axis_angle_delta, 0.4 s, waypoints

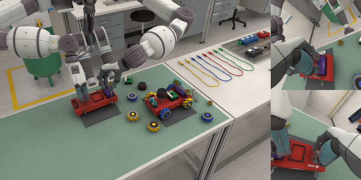R 562 -285 92, 4 1 -100, 96 -28 3, 16, tips 20 40 153, 34 76 154, 8 76 154. L 569 -158 101, 1 -30 -95, 89 44 -13, 14, tips 20 -41 153, 34 -75 154, 9 -75 155. Base. Camera 1369 -455 780, -67 38 -64, 50 86 -1

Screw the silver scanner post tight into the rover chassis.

right position: 0.4 0.1 0.0; rotation: -0.06 -0.01 -1.00 17.6; gripper: 0.1; thumb: 0.4 1.5 -0.4; index: -0.1 -0.6 -0.2; middle: 0.0 -0.6 -0.2
left position: 0.1 0.1 -1.2; rotation: -0.19 0.98 -0.03 1.5; gripper: 2.5; thumb: 0.5 1.0 0.3; index: 0.0 0.0 0.0; middle: 0.0 0.0 0.0
base: 0.0 0.0 0.0
